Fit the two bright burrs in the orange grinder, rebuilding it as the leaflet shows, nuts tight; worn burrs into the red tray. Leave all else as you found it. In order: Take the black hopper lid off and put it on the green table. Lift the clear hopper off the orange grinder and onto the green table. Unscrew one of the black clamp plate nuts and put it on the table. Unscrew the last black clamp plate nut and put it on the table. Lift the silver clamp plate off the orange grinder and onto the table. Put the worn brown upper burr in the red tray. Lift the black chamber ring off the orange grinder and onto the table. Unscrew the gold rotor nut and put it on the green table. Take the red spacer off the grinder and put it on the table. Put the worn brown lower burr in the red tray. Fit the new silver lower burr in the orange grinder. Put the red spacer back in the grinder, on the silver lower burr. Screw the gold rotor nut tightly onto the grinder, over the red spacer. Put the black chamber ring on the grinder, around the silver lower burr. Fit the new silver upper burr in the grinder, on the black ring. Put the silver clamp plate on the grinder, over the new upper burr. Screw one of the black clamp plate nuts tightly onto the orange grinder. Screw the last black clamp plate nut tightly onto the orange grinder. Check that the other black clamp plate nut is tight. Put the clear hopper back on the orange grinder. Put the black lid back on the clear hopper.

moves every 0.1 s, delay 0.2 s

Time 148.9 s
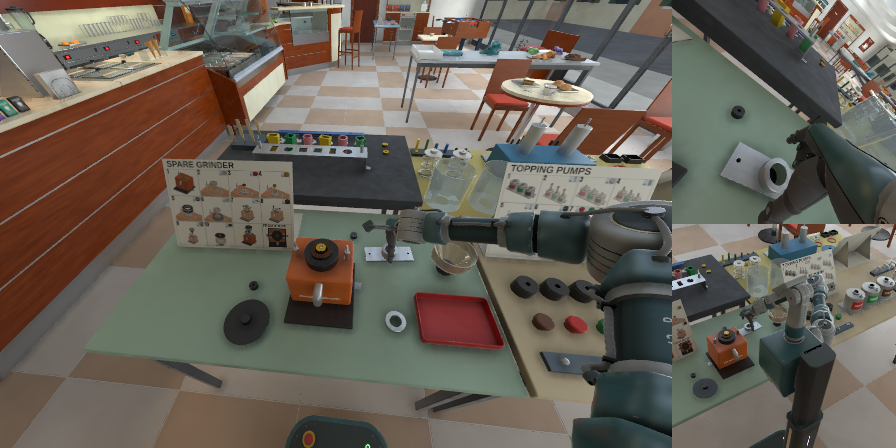C546 R546643366500600500509500600070t515489623i515605624m506544574r490540566l479539559e597554292 E506546

R482470491t500512495i500488500e499482500
R475464487t500507496i500488493e496478502
R470460484t500504494i500494496e492477504
R468459483t500503500i500497499
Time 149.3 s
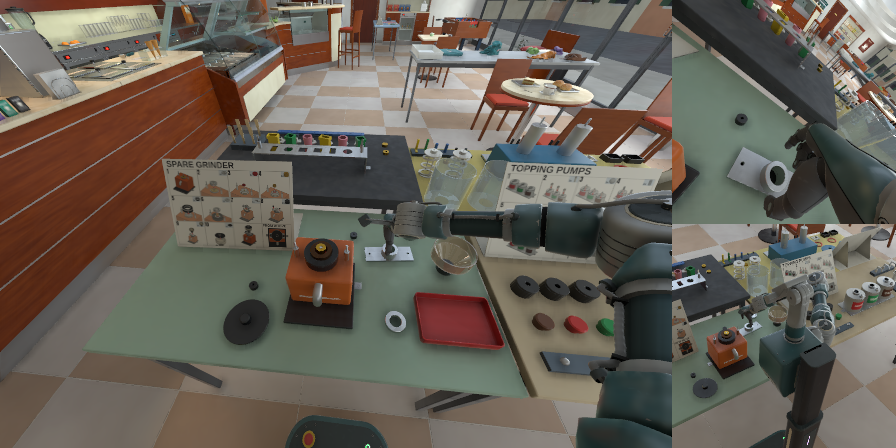C546 R540632363500600500509500600045t515506621i515589624m506543574r490540566l479539559e596548292 E506546

R468459483t500510499i500490499m500500498r500500498l500500499
R468459483t500500499i500498497m501500500r500500501l500500501
R468459483r500500501e485475505
R467461482m500500501r500500501
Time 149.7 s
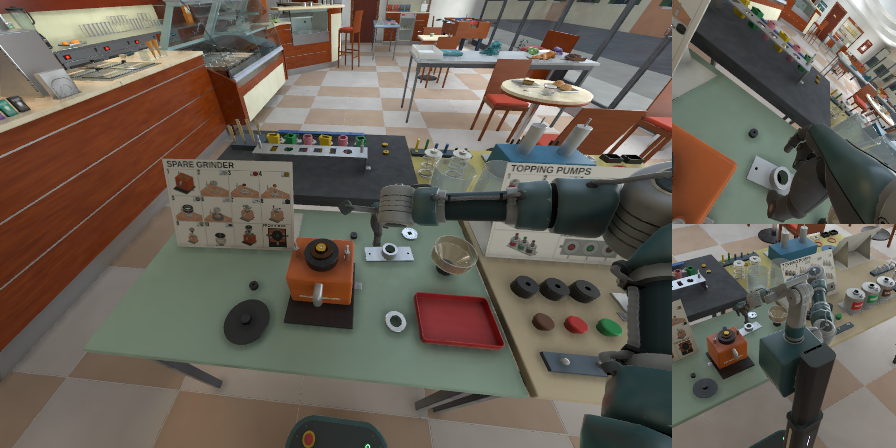C546 R527615356500600500509500600034t515513619i515580620m506544573r490540565l479539559e593539293 E506546

R465466481500500499500t500498499
R462474480i500501500
R459487478
R456500477e468494516
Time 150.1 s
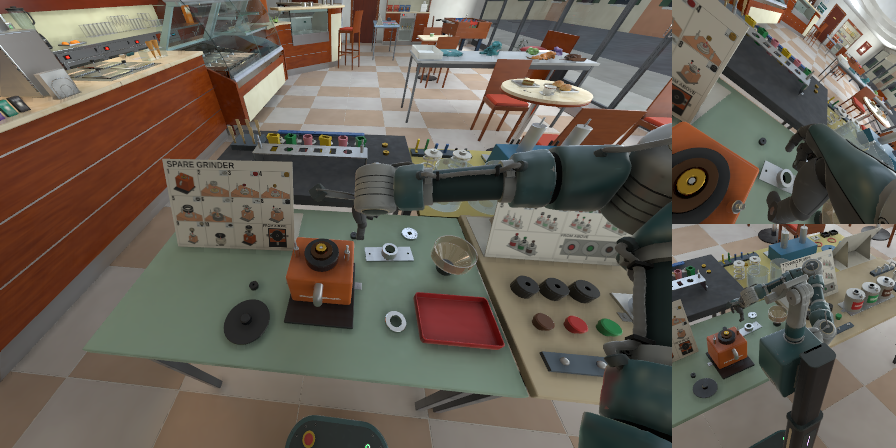C546 R515603350500600500510500600041t515508618i515585618m506543574r490540566l479539560e588532295 E506546

R459509478
R465512481
R475510486
R483506491
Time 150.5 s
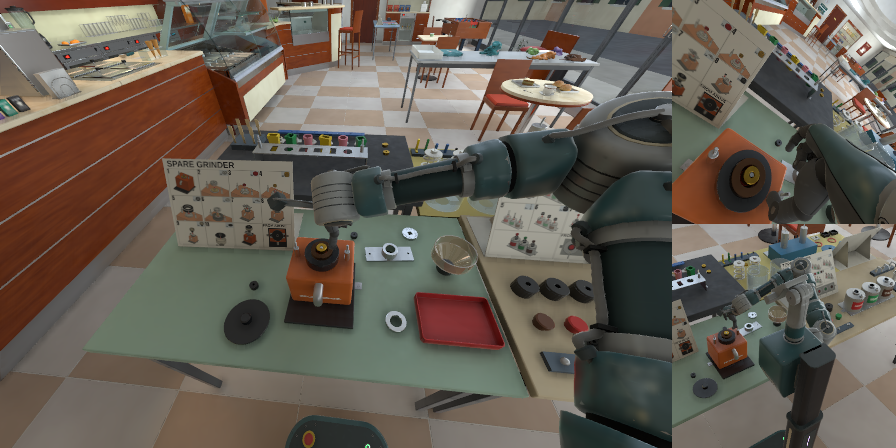C546 R497603341500600500510500600041t515508617i515585618m506543574r490540566l479539560e573529303 E506546

R491503495
hold
hold
hold
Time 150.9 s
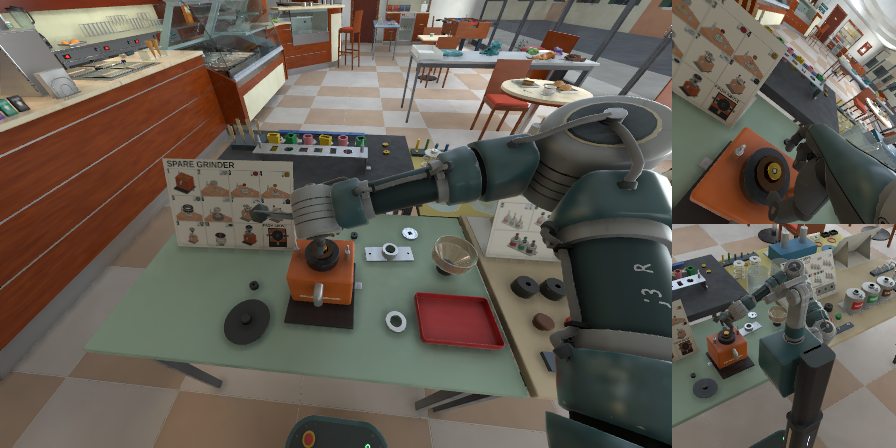C546 R493605339500600500510500600041t515508617i515585618m506543574r490540566l479539560e568531305 E506546

R499501500
R499503500
R499504500
R499504500
R499505500
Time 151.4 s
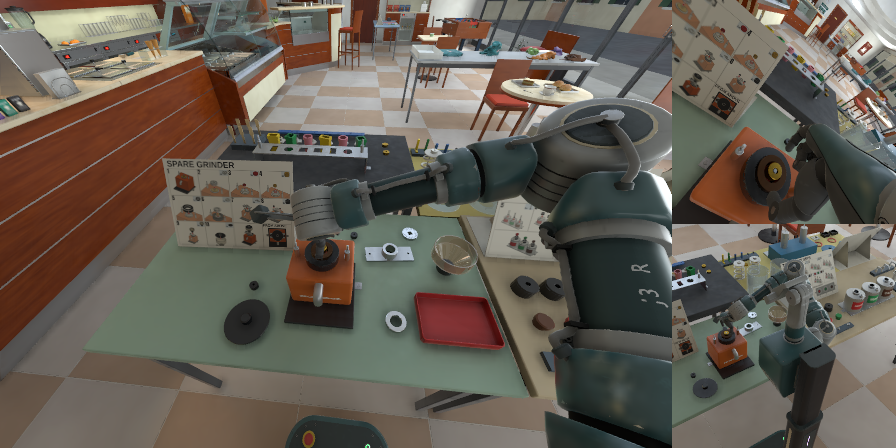C546 R493606339500600500509500600041t515508617i515585618m506543574r490540566l479539560e568531305 E506546

R499506499
R499505499
R499505499
R499505499
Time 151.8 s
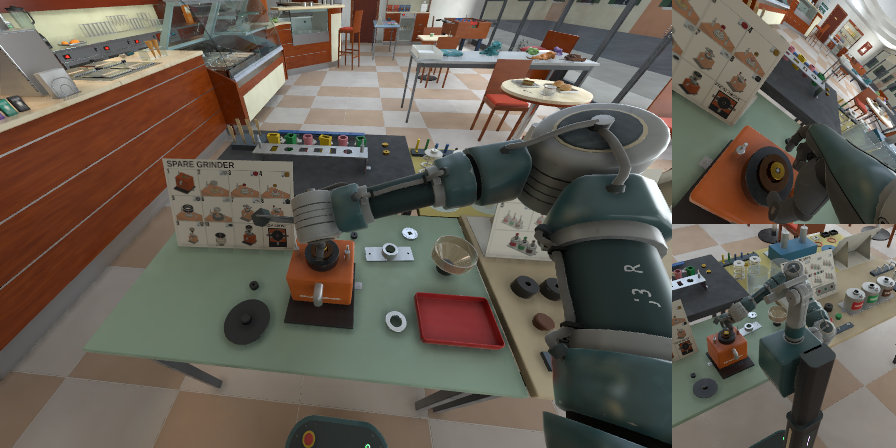C546 R493608339500600500510500600041t515508617i515585618m506543574r490540566l479539560e568532305 E506546

R499505499
R499505499
R499505499
R499505499e499501501
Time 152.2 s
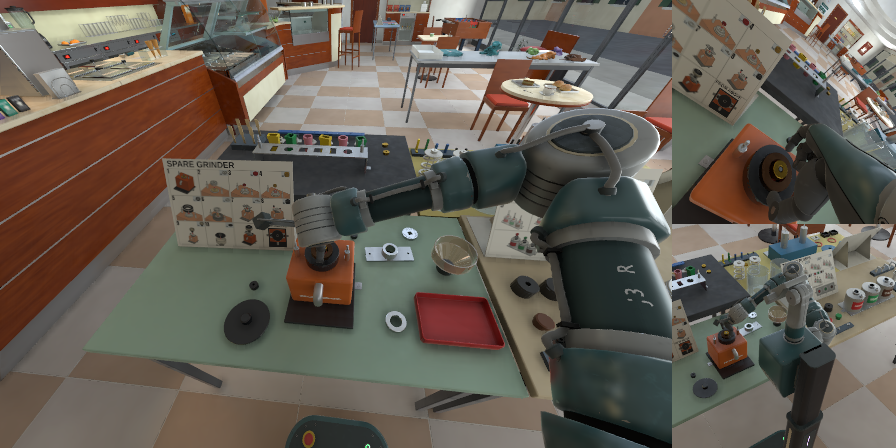C546 R493611339500600500510500600041t515508617i515585618m506543574r490540566l479539560e568534306 E506546

R499505499e498501501
R499504499e500500500
hold
hold
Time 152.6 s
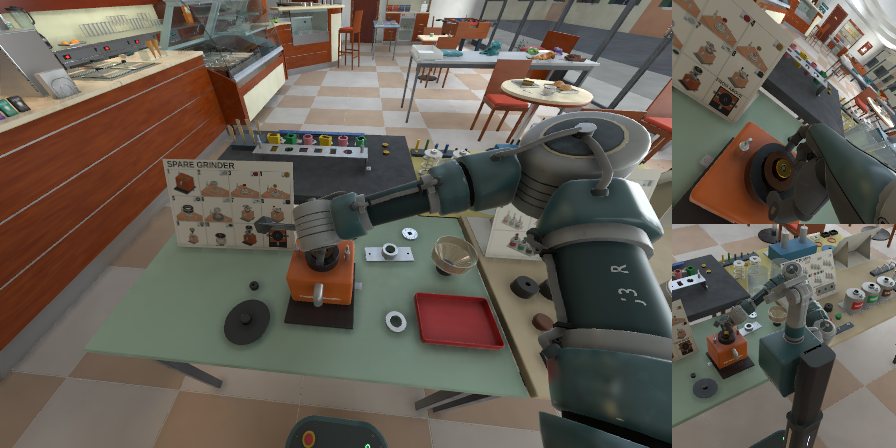C546 R493613339500600500509500600041t515508617i515585618m506543574r490540566l479539560e567535306 E506546

hold
R499502499t500502497i500497496
R499504499t501508489i501492489
R499505499t501510493i501493495
R498505499t500506499i500495500m500500499r500500498l500500499
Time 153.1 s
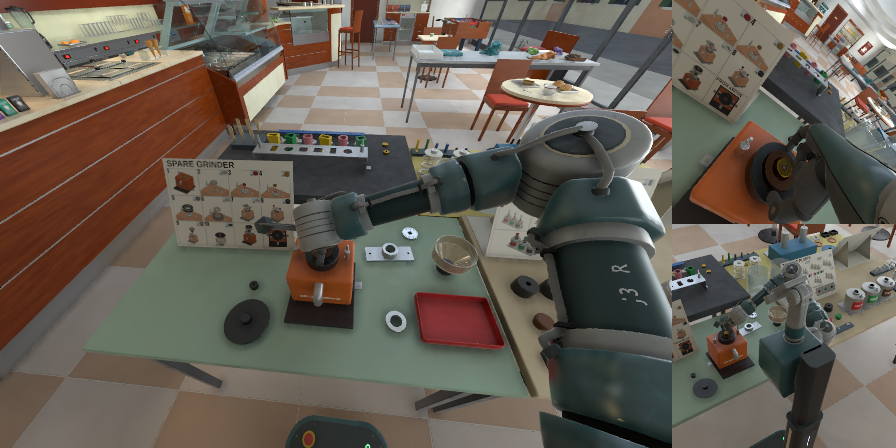C546 R493613339500600500509500600039t515509616i515583616m506543574r490540566l479539560e567535306 E506546

R498504499t499501504i500498504m500500497r500500497l500500497
R499505499
Rt501502502m500500497r500500497
Rt501505499i501496499m500500498r500501498l500500498
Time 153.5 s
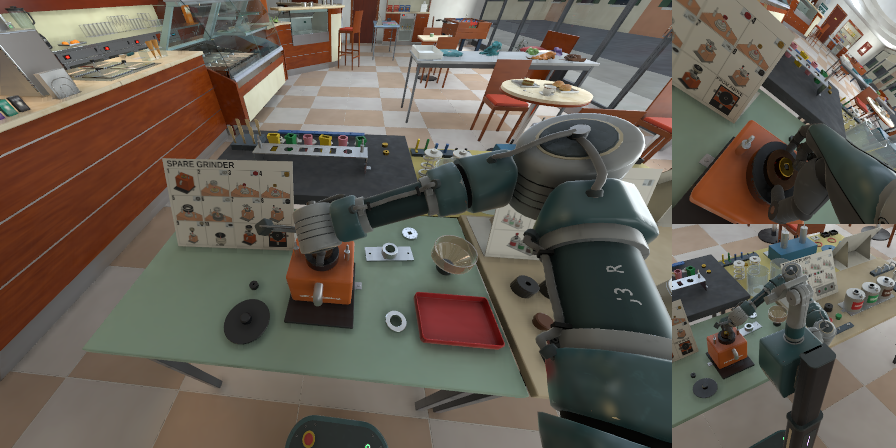C546 R493614339500600501510499600034t515513613i515580614m506544572r490540564l479540558e567535307 E506546

Rt501506499i501495498m500500498r500501498
R499504499
Rt501508499i501493498m500500498r500501498l500501498
R499502498
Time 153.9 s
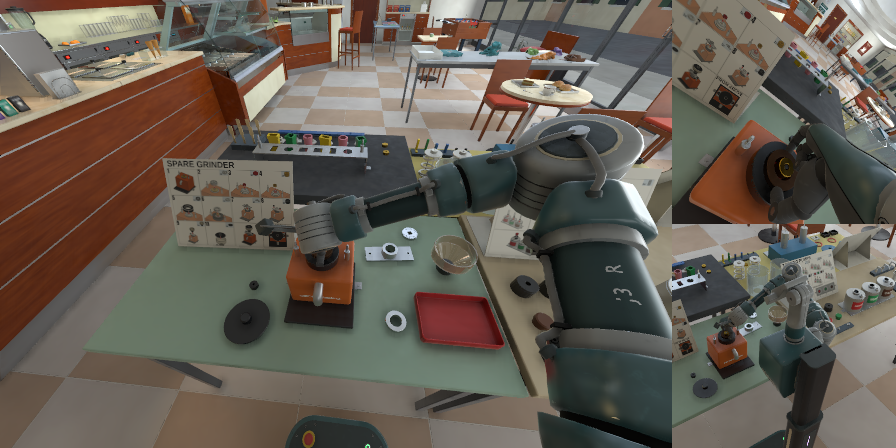C546 R493614340500600500510500600034t515513612i516579612m506544569r490541561l478540556e567535307 E506546

R499501498t502510498i501492498m500500497r500501498
hold
Rt501511498i501490497m500501498r499500498l501500499
hold
R498498499t501512498i501489497m500501498l500501498
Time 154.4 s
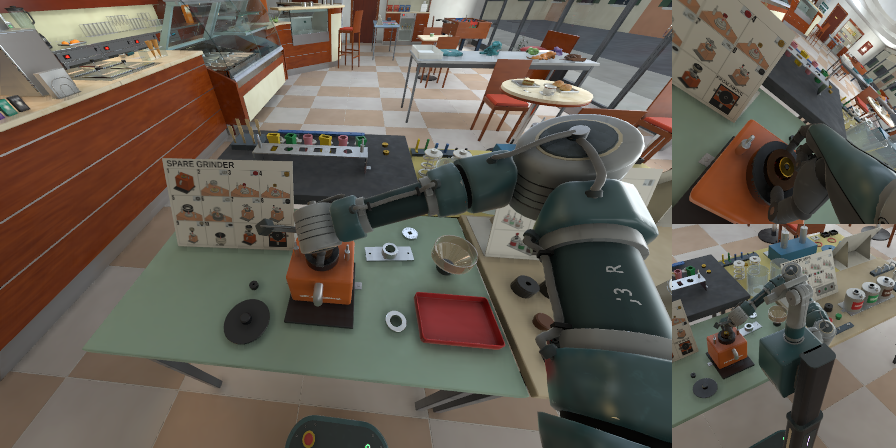C546 R493614339500600500510500600033t515514611i515579612m506544566r490542559l479541554e567535306 E506546

R498495499t501513498i501488497r500501498
R499492499
R499490499t502513498i502488497m500500499l500500499
R499487500
R499485499
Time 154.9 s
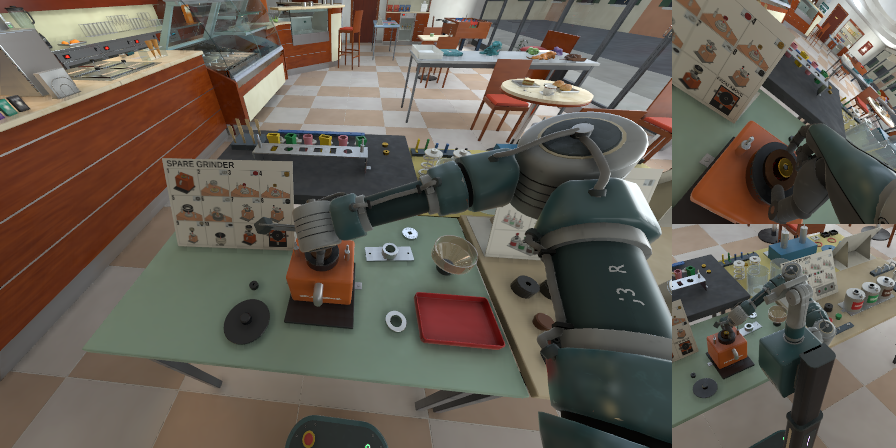C546 R493613339500600500509500600031t515515611i515578611m506545564r490543557l478541552e568534306 E506546

R499486499
R499488499
hold
R499497499
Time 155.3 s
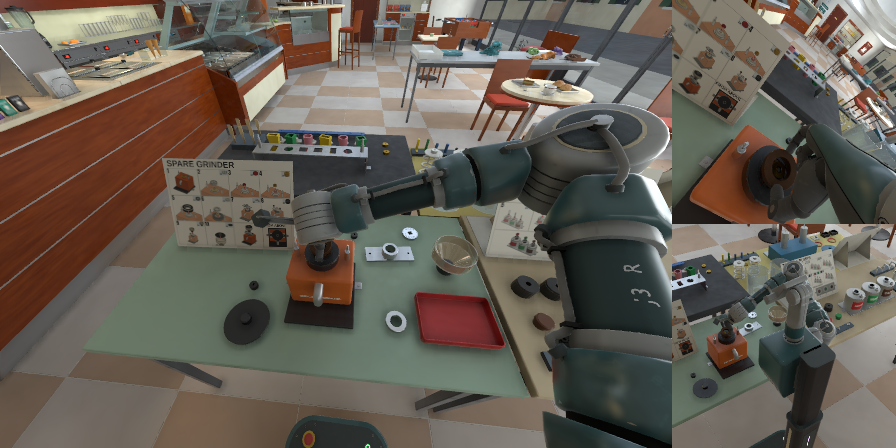C546 R493608339500600500509500600031t516515611i516578611m506545564r490543557l478541551e568532305 E506546

hold
hold
R500490499e503491497
R502481499500499500500
R510478498
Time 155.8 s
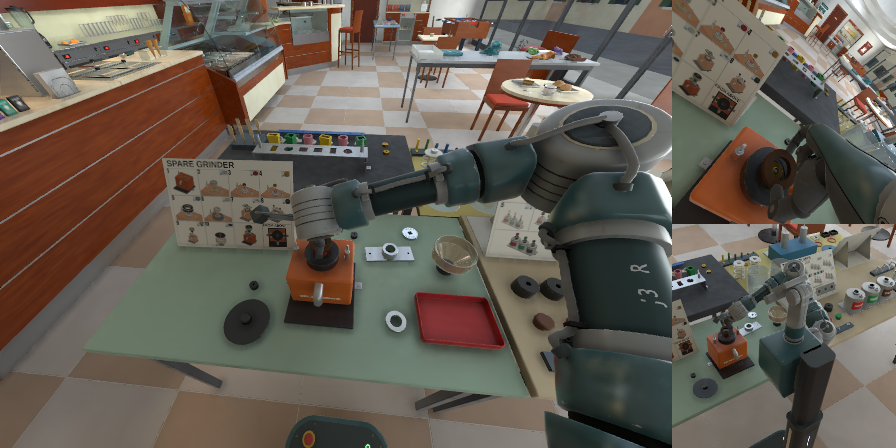C546 R493606339500600500510500600031t516515611i516578611m506545564r490543557l478541551e569531305 E506546

R520485497500497500500
R535494496500495500500
R546503493500493500500e550504475
R553509491500491500500e555508468
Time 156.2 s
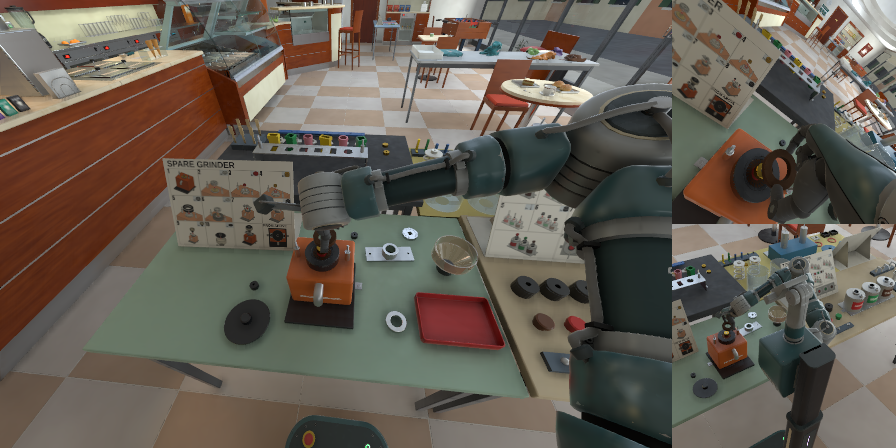C546 R499599339500600500506500600031t516515611i516578611m506545564r490543557l478541551e579527299 E506546

R553513489500490500500e555513463
R549521488499490500500e551519462
R545527487499491500500e545523462
R543532487500491500500e540525461
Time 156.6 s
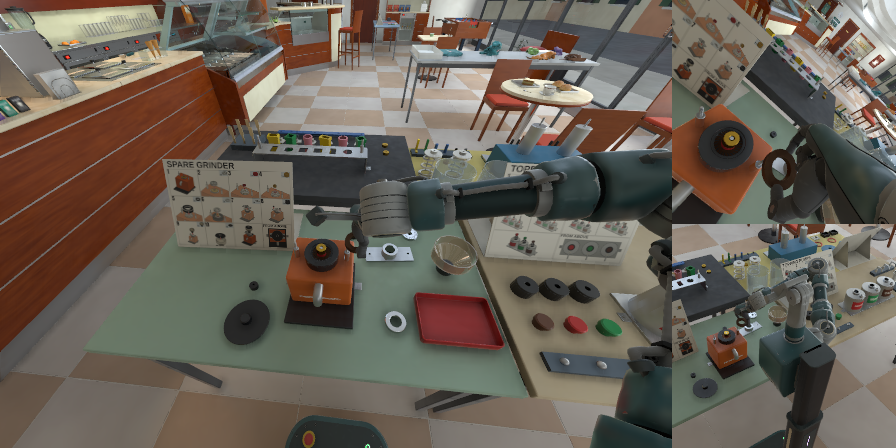C546 R520604335500600500494500600031t516515611i516578611m506545564r490543557l478541551e600532285 E506546

R543533486500490500500e536525458
R542533484500490500500
R541533483500491500500e530529452
R541533483500491500500e526530450
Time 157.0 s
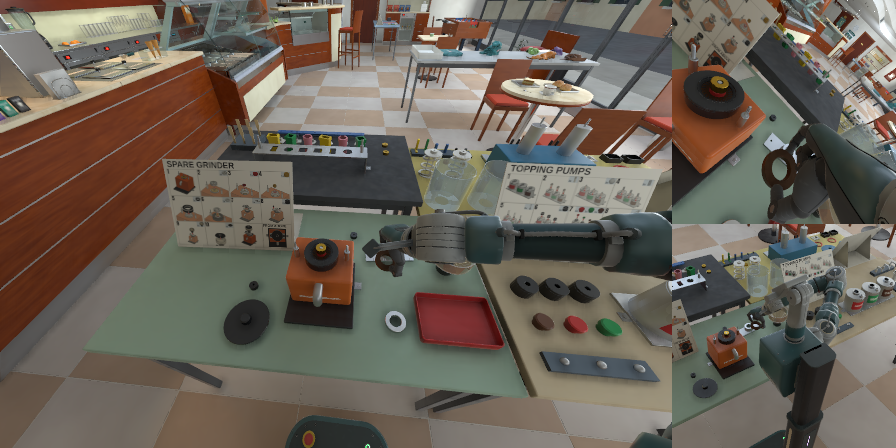C546 R538617330500600499480500598031t516515611i516578611m506545564r490543557l478541551e615542269 E506546

R541534482500491501500e521526450
R541533481501492501500e516520451
R539533480501493500500e511517454
R536530481500494500500
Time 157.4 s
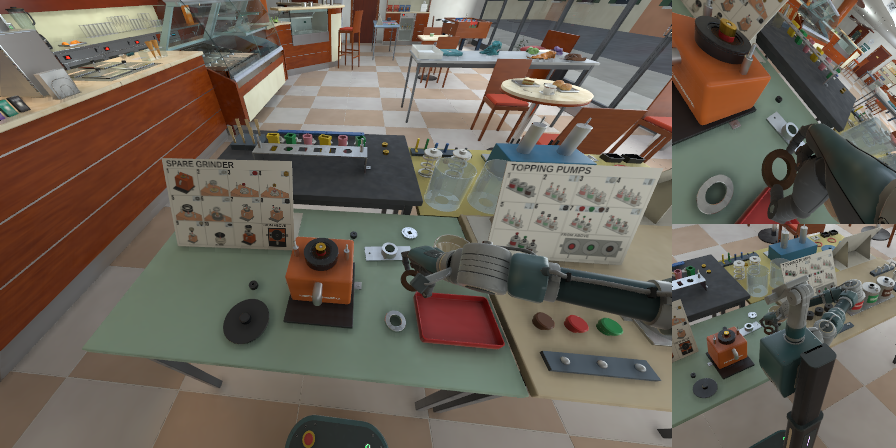C546 R555631323499600499468500595031t516515611i516578611m506545564r490543557l478541551e624553249 E506546

R531526483500495500500
R522519487500496500500
R514513490
R506506495
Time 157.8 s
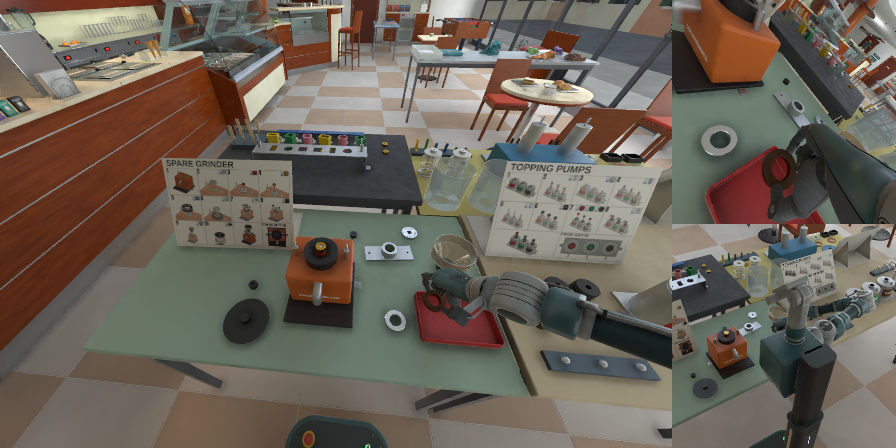C546 R570642316499600500460500592031t516515611i516578611m506545564r490543557l478541551e626556237 E506546

R501501498
R499499499
hold
hold
R497499498
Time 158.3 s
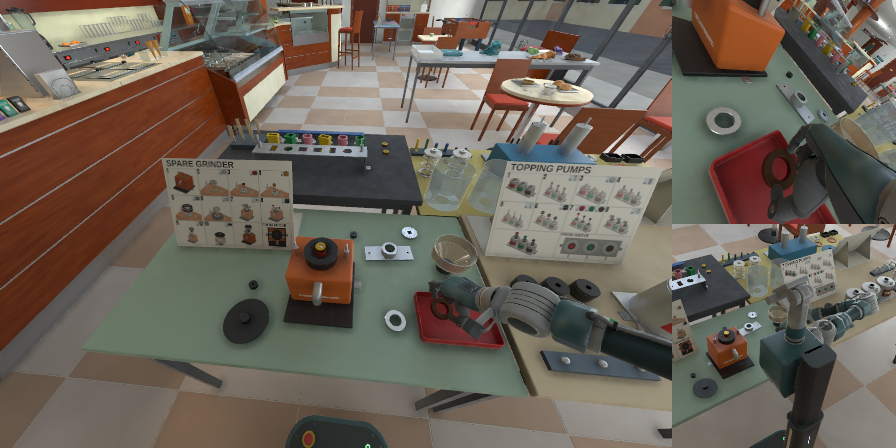C546 R573645314499600500459500591031t516515611i516578611m506545564r490543557l478541551e626556235 E506546

R495500497501499499500
R494501497
R494501497
R496503498t500513496m500500499r500501499
R498504498
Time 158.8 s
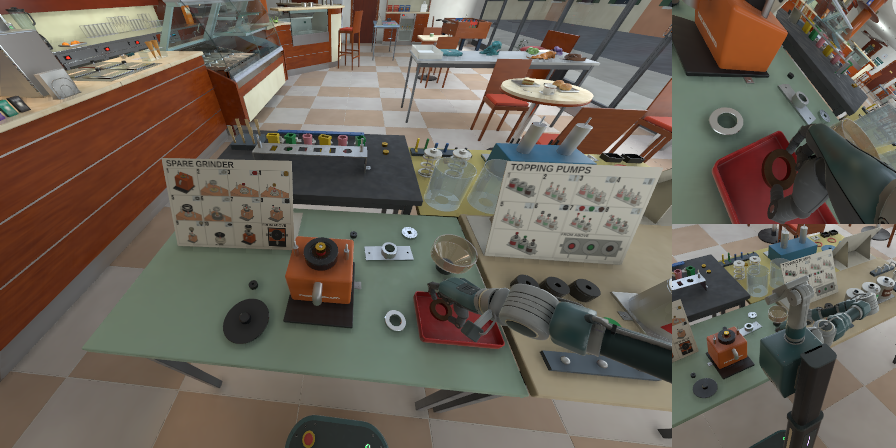C546 R572645313500600500458500591031t516515611i516578611m506545564r490543557l478541551e626556235 E506546

R499505499
R499505499
R498505499
R498505499
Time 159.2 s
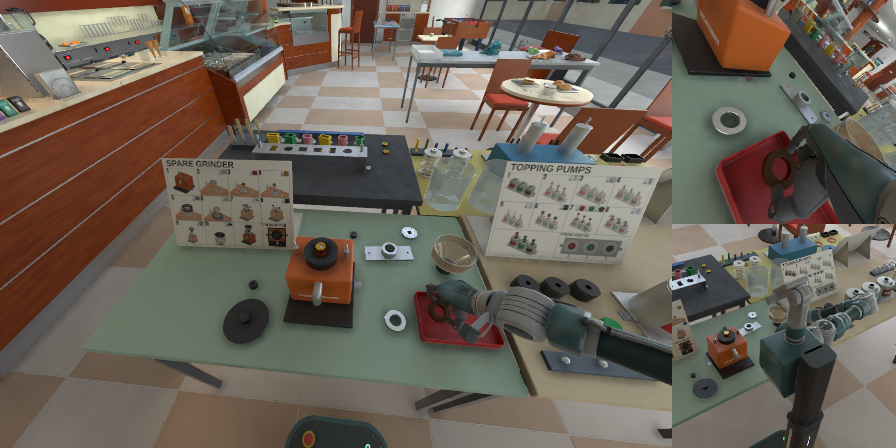C546 R571647313500600500458500591031t516515611i516578611m506545563r490544556l478541551e626557236 E506546

R498504499
R499504499
R499505499
R499505499
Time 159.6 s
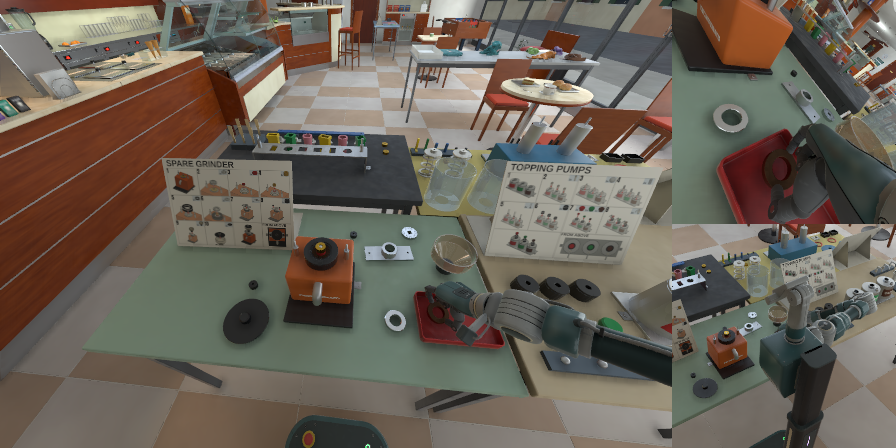C546 R571650313500600500458500591031t516515611i516578611m506545563r490544556l478541551e626557238 E506546

R499505500
R499504500
R499505499
R498504499
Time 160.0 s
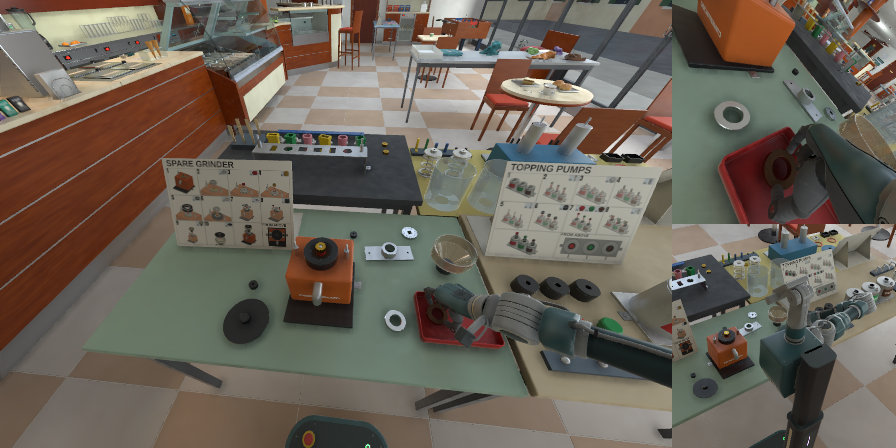C546 R571652313500600500458500591031t516515611i516578611m506545563r490544556l478541551e626558239 E506546

R498504499
R499499499
hold
hold
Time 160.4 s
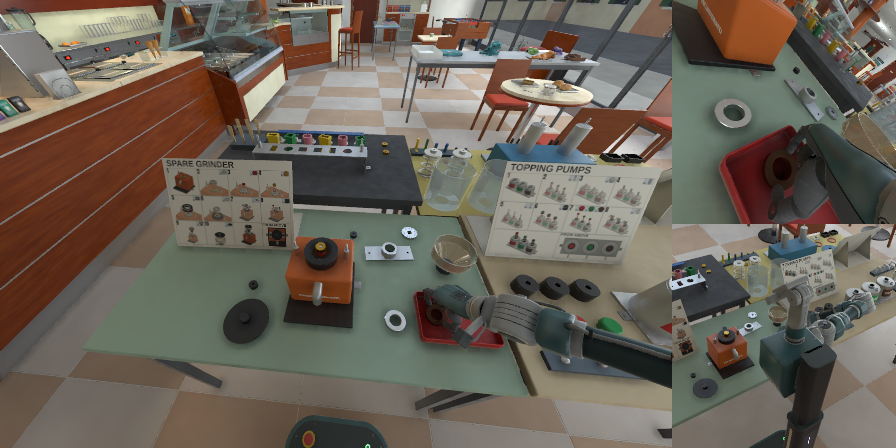C545 R571653313500600500458500591031t515515610i516578611m506545563r490544556l478541551e626559240 E506546

hold
hold
hold
Rt501508499i501493499
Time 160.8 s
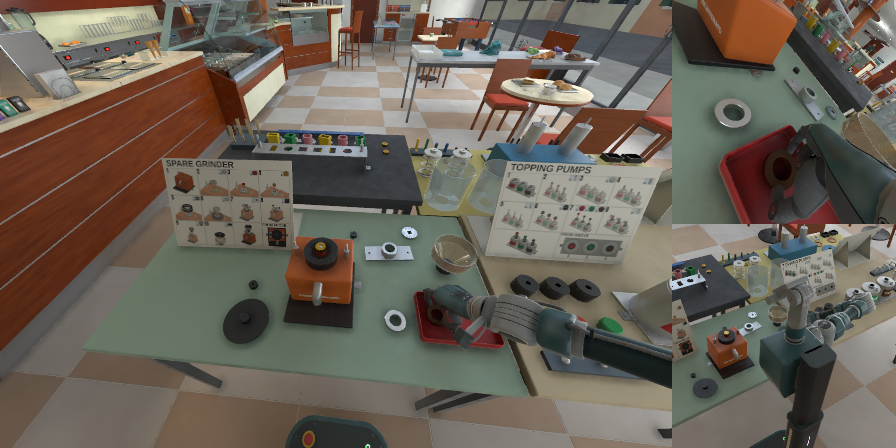C546 R571653313500600500458500591031t515515611i516578611m506545563r490544556l478541551e625558239 E506546

R499497499t500501500i500499500
R499496499t500499501i500501501
R499495499t500498503i500501503e500502494
R498495499t500497504i500503504m500500501r500500501
R499495499t500497505i500505506m500499505r500500503l501499504
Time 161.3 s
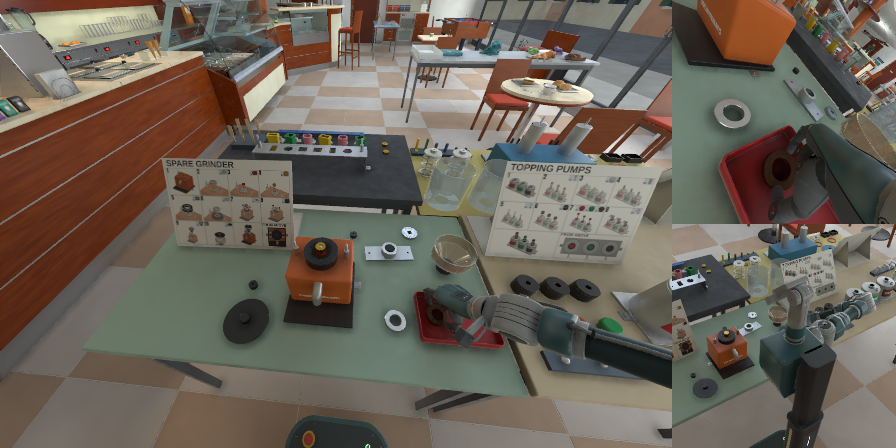C546 R571652313500600500458500591032t515514611i516578612m506545563r490544556l478541551e626559238 E506546

R499493500t500497503i500505504m500499506r500498506l500499503
R499491499t500497502m500500506r500497507l501498506
R499488499i500502500m500500506r500498505
R499485499t500498501m500500505r500500502l501499504
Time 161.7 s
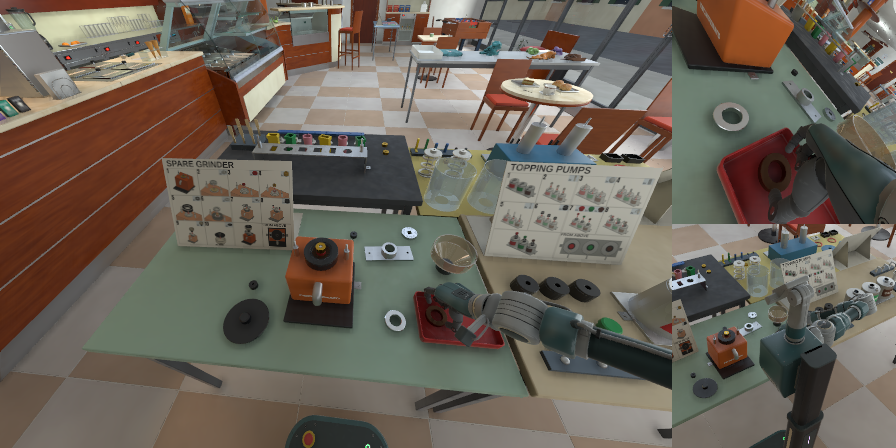C546 R571650313500600500458500591038t515510616i515584618m506544568r490542560l478540554e626558236 E506546

R499485499r500500502
R498488499m500500502l500500502
hold
Rr500499501
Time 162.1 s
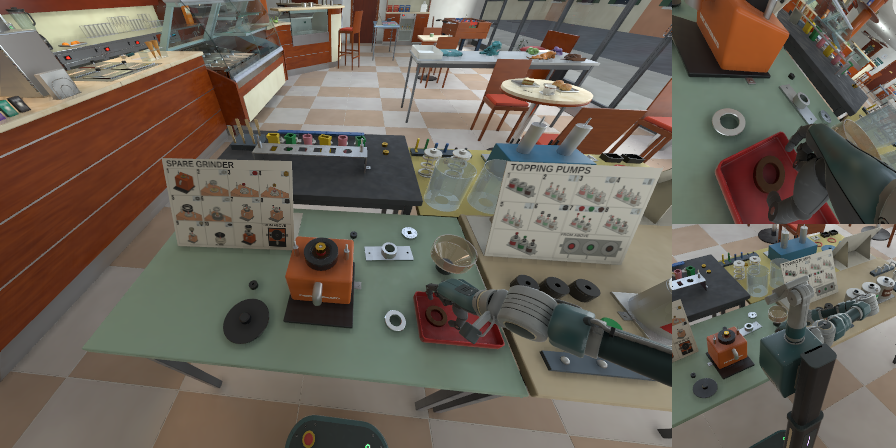C546 R571644313500600500458500591041t515508617i515585618m506544573r490541564l479539559e626557234 E506546

R499499499
hold
hold
Ri500500501
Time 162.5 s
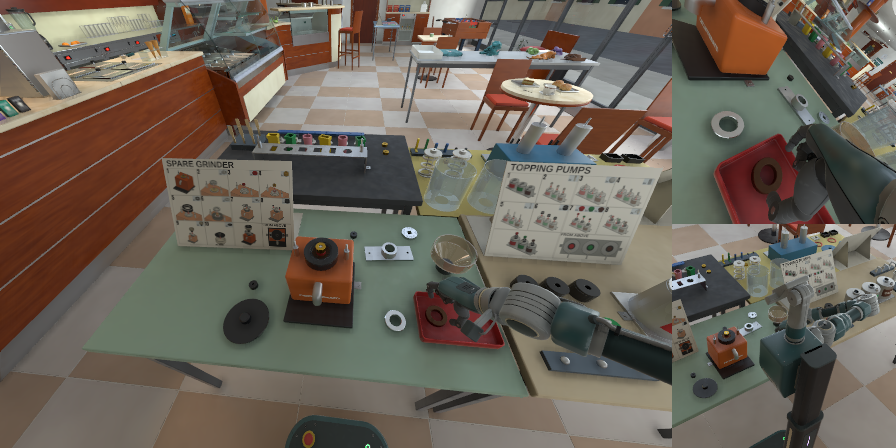C546 R571643313500600500458500591041t515508618i515585618m506544574r490540566l478539560e626557233 E506546

Rt500498502i500503503m500500505
Rt502492505i503510506m499504523
Rt502486506i505516506m499528544
Rt499484504i507513504m500552544
Rt499488501i506510501m501556528
